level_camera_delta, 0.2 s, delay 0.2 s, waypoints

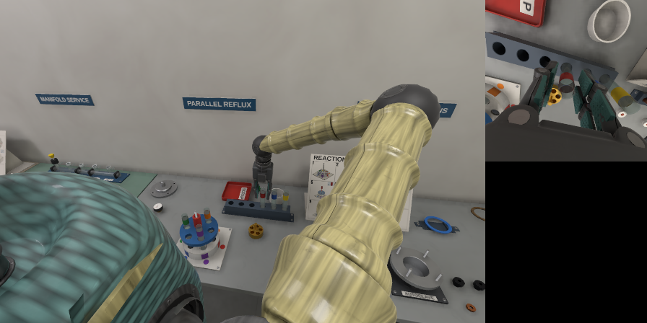R 65 651 767, 0 100 0, 98 0 -20, 37. Base. Camera 789, -2 54 84, 100 4 0

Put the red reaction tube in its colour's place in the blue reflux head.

R500500500500500499472 B501500500
